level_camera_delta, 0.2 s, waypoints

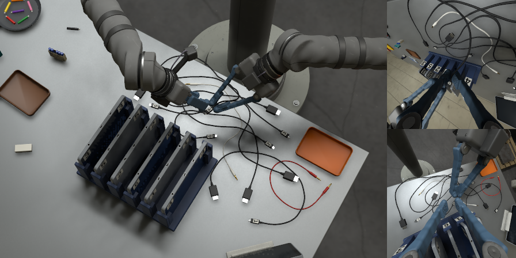R -22 1437 628, 47 87 10, 67 -29 -68, 20. L 25 1471 634, -71 66 -25, 58 35 -73, 3. Camera 2444, -2 93 36, 100 2 0

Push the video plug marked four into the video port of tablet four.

R456487527500500500500 L496480480545468519498
